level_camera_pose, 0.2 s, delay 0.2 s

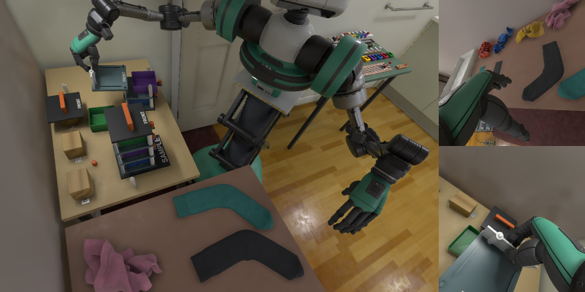R -362 576 705, 7 100 4, -91 8 -40, 0, tips 16 40 124, 24 55 126, 7 53 126, -10 42 56, -22 42 51. L 448 554 234, 0 100 0, 59 0 81, 96, tips 15 12 123, 21 -106 124, 4 -106 126, -13 -107 122, -28 -104 102. Base. Camera 1599, 15 80 58, 98 -18 0
R410644426507600504409508460000t500500500i500500500m500500500r500500500l500500500 L612638308500600500559500581096t500500500i500500500m500500500r500500500l500500500 B500500500

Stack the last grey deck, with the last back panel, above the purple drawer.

R424644443512599507407514465000t500520492i498492497m499492496l501500500
